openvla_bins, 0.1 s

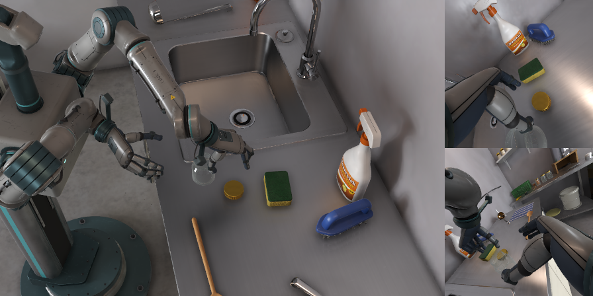R -167 14 1373, 93 13 35, 11 79 -61, 90, tips 15 -5 122, 21 99 120, 4 101 123, -12 100 120, -28 98 100. L 21 48 1391, -2 61 79, -97 18 -17, 73, tips 15 -4 122, 23 -92 122, 6 -92 123, -8 -31 78, -18 -32 70. Camera 1221, 2 -61 -79

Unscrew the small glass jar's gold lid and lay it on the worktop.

128 128 128 128 128 128 247 128 128 128 128 128 128 128 128 128 128 128 128 128 128 128 123 115 125 128 128 128 209 128 128 128 128 128 128 128 128 128 128 128 128 128 128 128
